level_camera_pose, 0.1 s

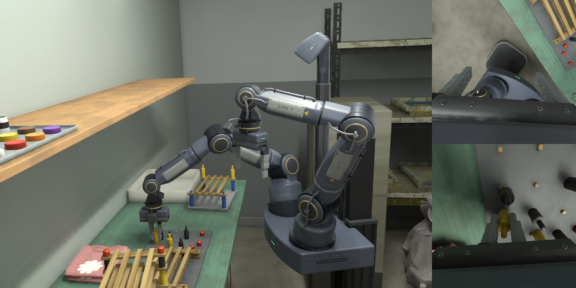R -273 752 1539, 0 100 0, 100 0 -10, 18. L 89 383 1211, 0 100 0, -62 0 79, 110. Base. Camera 793, -1 24 97, 100 4 0
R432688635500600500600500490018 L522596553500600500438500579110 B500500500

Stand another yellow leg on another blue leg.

R432683635500600500600500490000
